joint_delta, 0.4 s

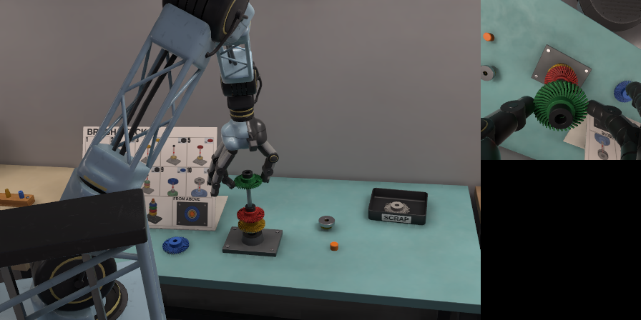R joints 76 35 47 111 -34 49 -102, 522 -389 210, 0 0 -100, -2 100 0, 67, tips 0 -46 176, 30 94 176, 0 44 178, -30 94 176. Torso joints 553. Camera -808 -191 975, 88 -12 -47, -18 -98 -8

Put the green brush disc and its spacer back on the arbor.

R472544464512449452539485t500510499i500500500m500485498r500500500 T499
